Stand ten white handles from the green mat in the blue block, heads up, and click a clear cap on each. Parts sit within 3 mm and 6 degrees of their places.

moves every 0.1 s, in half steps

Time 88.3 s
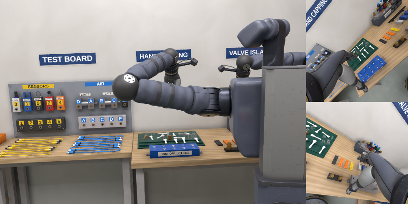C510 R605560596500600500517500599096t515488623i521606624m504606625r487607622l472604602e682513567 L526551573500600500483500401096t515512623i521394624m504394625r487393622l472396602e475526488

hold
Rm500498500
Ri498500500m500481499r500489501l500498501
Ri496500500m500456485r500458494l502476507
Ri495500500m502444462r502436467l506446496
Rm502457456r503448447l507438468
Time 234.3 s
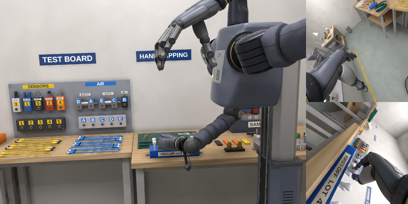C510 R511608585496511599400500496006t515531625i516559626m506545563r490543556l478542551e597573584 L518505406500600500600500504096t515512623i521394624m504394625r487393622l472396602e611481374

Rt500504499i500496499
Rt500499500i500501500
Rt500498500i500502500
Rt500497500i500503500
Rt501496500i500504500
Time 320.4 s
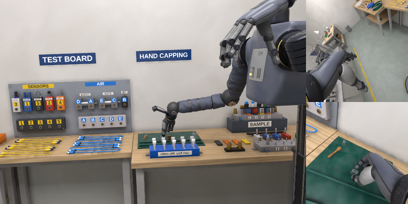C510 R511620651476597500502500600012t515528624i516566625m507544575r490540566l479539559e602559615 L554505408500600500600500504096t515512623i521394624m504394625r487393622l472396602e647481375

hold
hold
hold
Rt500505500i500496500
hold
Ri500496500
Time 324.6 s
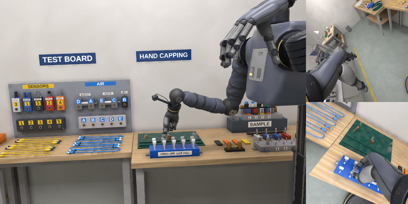C510 R511601590477594473498527596001t515536624i516558625m507545563r490542556l478541551e598569602 L554505408500600500600500504096t515512623i521394624m504394625r487393622l472396602e647481375

R500504497
R500504494507500501500
R502504491523500501500
R502504489536500502500
R499506489538500501500
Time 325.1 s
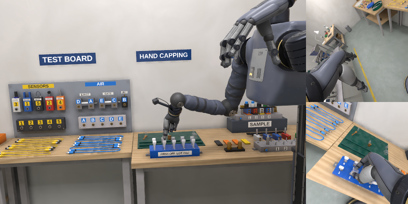C510 R512602588476597490498509600001t515536624i516558625m507545563r490542556l478541551e596570601 L554505408500600500600500504096t515512623i521394624m504394625r487393622l472396602e647481375

R499508492530500502500
R500510494e493500499
R501512498
R500512503500500500500
R500512500
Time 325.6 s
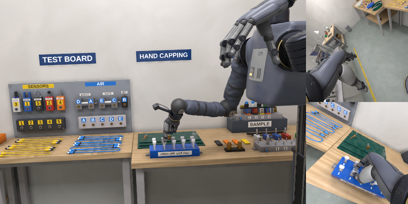C510 R511605588476597500498499600001t515536624i516558625m507545563r490542556l478541551e594570600 L554505408500600500600500504096t515512623i521394624m504394625r487393622l472396602e647481375

R498512499
R500512500
hold
hold
R500500500
hold
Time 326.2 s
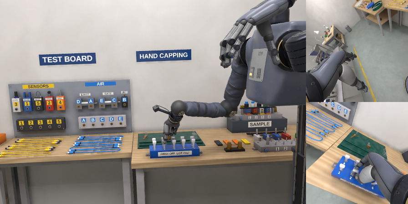C510 R511607588476597500497499600001t515536624i516558625m507545563r490542556l478541551e595571600 L554505408500600500600500504096t515512623i521394624m504394625r487393622l472396602e647481375

hold
Re508512481
Re518526455
R501500498e523534436
Re522534429
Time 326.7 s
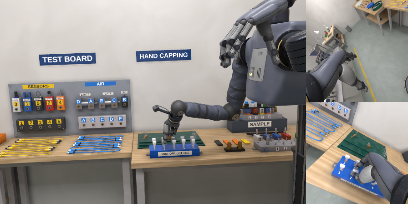C510 R511607588476597500497500600001t515536624i516558625m507545563r490542556l478541551e598575592 L554505408500600500600500504096t515512623i521394624m504394625r487393622l472396602e647481375

Re518530426
Re515526424
Re514522420
Re511518417
Rt502506498i501494498e506514426
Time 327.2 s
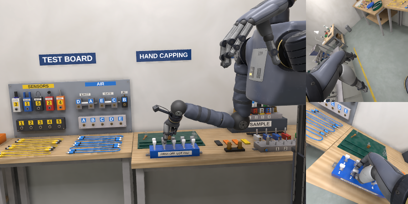C510 R511607588476597499497500600001t515536624i516558625m507545563r490542556l478541551e602582571 L554505408500600500600500504096t515512623i521394624m504394625r487393622l472396602e647481375

Rt500501500i500499500
Rt500499500i500501500
Rt500498500i500503500
Rt500497500i500504500
Rt500495500i499505500m500500501r500500501l500500501
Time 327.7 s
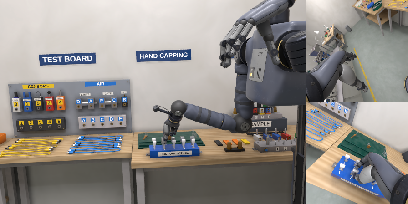C510 R511607588476597500497500600004t515534624i516561625m507545563r490542556l478541551e602583566 L554505408500600500600500504096t515512623i521394624m504394625r487393622l472396602e647481375

Rt500495500m500498504r500500503
Rm500497505r500499504l501498505
Rm499500505r500498507l500499503
Rm499500504l501497504
Rr500500504l501498503
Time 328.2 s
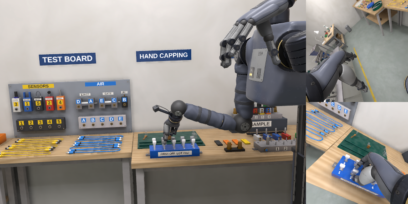C510 R511607588476597500497499600010t515529624i515565626m506544569r490540563l478540555e602583566 L554505408500600500600500504096t515512623i521394624m504394625r487393622l472396602e647481375

Rm500500502r500500502
R500498500m500500502r500500502
R500494500m500500502l500501501
R500486500m500500502
R502472501m500500502l500501501
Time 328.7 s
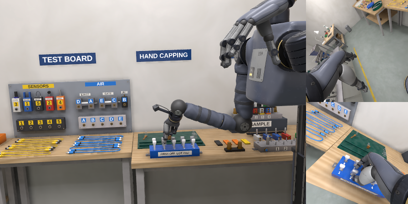C510 R511605588476597500497499600010t515529624i515565626m506543572r490540566l479539558e601583566 L554505408500600500600500504096t515512623i521394624m504394625r487393622l472396602e647481375

R502464504501496498500m500500502l500500501
R500470513504482495500l500500501
R500484521508470494500
R504492532509464492500
R505494541509462492500
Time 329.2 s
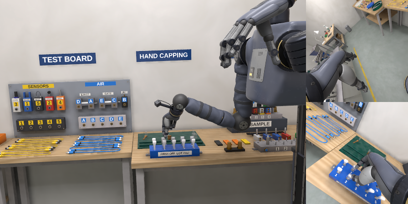C510 R512599592480598501479495598010t515529624i515565626m506543574r490540566l479539559e603581574 L554505407500600500600500504096t515512623i521394624m504394625r487393622l472396602e647481375

R505496549509462492500
R506498555509462492500
R506506561509462492500
R506512563509462492500
R508516567509464492500e538458575
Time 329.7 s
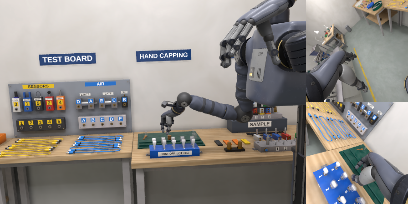C510 R513600607487599503446490584010t515529624i515565626m506543574r490540566l479539559e612575591 L554505407500600500600500504096t515512623i521394624m504394625r487393622l472396602e647481375

R510516572509464492500e538452575
R509516576509462492500
R509516576509462492500
R509516576509462492500
R510516574509464492500
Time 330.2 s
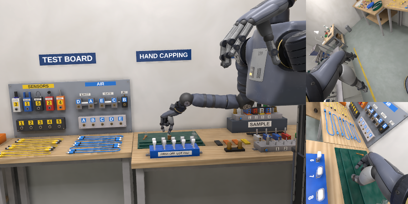C510 R516604627493599509420489559010t515529624i515565626m506543574r490540566l479539559e620561610 L554505408500600500600500504096t515512623i521394624m504394625r487393622l472396602e647481375

R508514573509464492500
R508514570509462492500
R508516567509462492500
R508516565508464494500
R507516559508464494500
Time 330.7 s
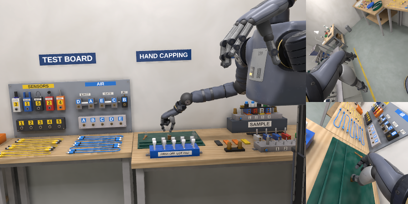C510 R518609646496599515404492528010t515529624i515565626m506543574r490540566l479539559e621543626 L554505408500600500600500504096t515512623i521394624m504394625r487393622l472396602e647481375

R507516553509462492500
R506516545509462492500
R504516538509464492500
R504514530509466492500
R502510525508470494500e461460514
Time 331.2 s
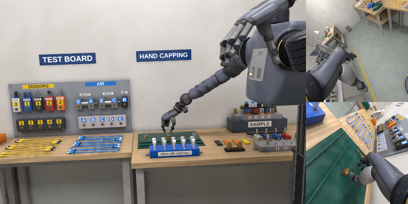C510 R520613657497597522400498494010t515529624i515565626m506543574r490540566l479539559e609521637 L554505408500600500600500504096t515512623i521394624m504394625r487393622l472396602e647481375

R503506515504480495500e489500501
Re498508499
R501500498500498500500
hold
hold
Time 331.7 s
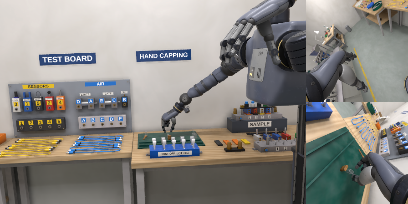C510 R520614659496597524401500485010t515529624i515565626m506543574r490540566l479539559e607520637 L554505408500600500600500504096t515512623i521394624m504394625r487393622l472396602e647481375

R498510499
R498522499500502500500
R498526499
R500524500
R501518498
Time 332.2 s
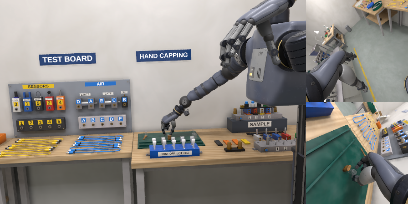C510 R520618659497597524401500486010t515529624i515565626m506543574r490540566l479539559e607526636 L554505408500600500600500504096t515512623i521394624m504394625r487393622l472396602e647481375

R500512500
R500506500
hold
hold
Rt500505500i501494500
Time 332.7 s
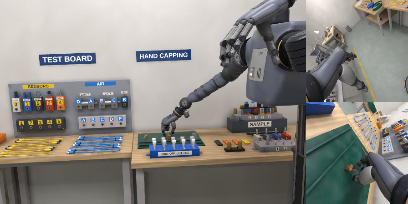C510 R520620659497597524401500486010t515529624i515565626m506543574r490540566l479539559e607528635 L554505408500600500600500504096t515512623i521394624m504394625r487393622l472396602e647481375

hold
Ri501494500
Rt500504500i501494500
Rt500504500i501494500
Rt499500500i500498500
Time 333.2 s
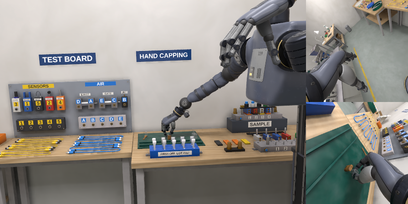C510 R520620659497597524401500486001t515534625i516558627m506543574r490540566l479539559e607528635 L554505408500600500600500504096t515512623i521394624m504394625r487393622l472396602e647481375

Rt500504499i500495498
Rt501509497i501491496m500500497r500500497l501500497
R500490500
R500464500t501511497i501491497m500500497
R498450496500496500500t501510497m500500497r500500497l501500497
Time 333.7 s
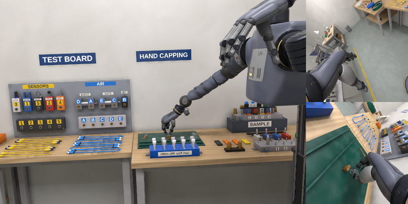C510 R520615659496597524401500486001t515535624i516557625m506543571r490540563l479539557e607524636 L554505408500600500600500504096t515512623i521394624m504394625r487393622l472396602e647481375

R495456485501486498500m500500497
R491470474503478497500m500500497r500500497
R487478465505468497500m500500497r500500497l500500498
R487482457507462495500
R485484450505462494500i502490497m500500497r499501497l500501498
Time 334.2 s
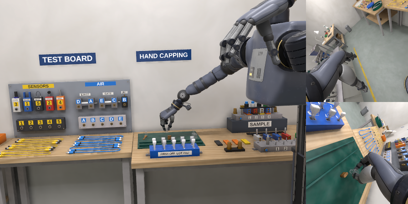C510 R517608651493596527408504461000t515535624i516557626m506544567r491540559l479539553e608519638 L554505408500600500600500504096t515512623i521394624m504394625r487393622l472396602e647481375

R482484445505462494500
R480484438507462495500m500500497l500501499
R478482434507462495500
R478484431505462494500m500501498r500501499l500501499
R477484428505462494500
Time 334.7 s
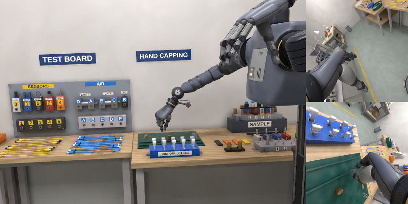C510 R511604634488595529428512432001t515535624i517557626m506544563r490541557l479541552e603519638 L554505408500600500600500504096t515512623i521394624m504394625r487393622l472396602e647481375

R476484427507460495500
R476484427507460495500r500501499l500501499
R475484428504462495500
R476484429504462495500
R478484434505462494500
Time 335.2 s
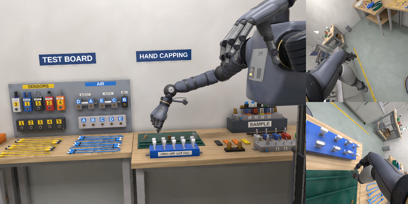C510 R504600615481594529457519412001t515535624i517557626m506545563r490542556l478542550e597528635 L554505408500600500600500504096t515512623i521394624m504394625r487393622l472396602e647481375

R478486436505462494500
R480486441507462495500
R483490446507462495500
R485492453505462494500
R489494461505464494500
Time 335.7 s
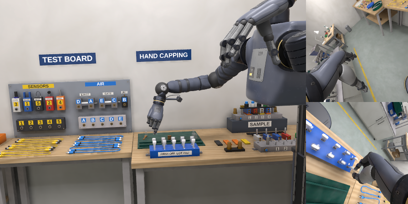C510 R499597600476593527491526404001t515535624i517557626m506545563r490542556l478542550e586536629 L554505408500600500600500504096t515512623i521394624m504394625r487393622l472396602e647481375

R491498471504470495500
R493504481503480497500
R498512490t502509498r500501500
R500512497500498500500
R500508500
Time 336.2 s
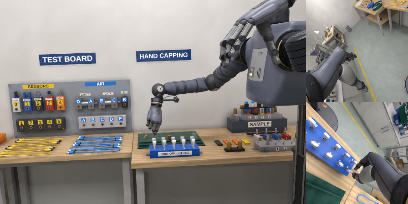C510 R498599596475593526503528404001t515535625i517557626m506545563r490543556l478542550e581539626 L554505408500600500600500504096t515512623i521394624m504394625r487393622l472396602e647481375

hold
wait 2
R502502501
R502506501497504500500
R500508503494506500500
R500510500
